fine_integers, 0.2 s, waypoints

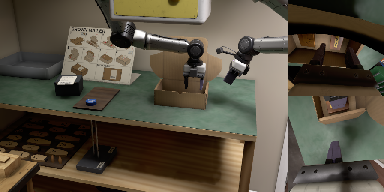R 335 -221 971, -2 42 -91, 100 3 0, 0. L 353 -69 924, 1 0 -100, 4 -100 0, 56. Base. Camera -1067 -268 1468, 88 27 -39, 29 -96 -1
33504,-22149,97139,-19440,-20087,-4280,0,35301,-6892,92419,31388,594,86,5641,0,0,0

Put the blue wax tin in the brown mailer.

33446,-22130,97134,-19439,-20085,-4269,0,34734,-3229,96319,31443,-1189,12,7411,-1,-1,-1
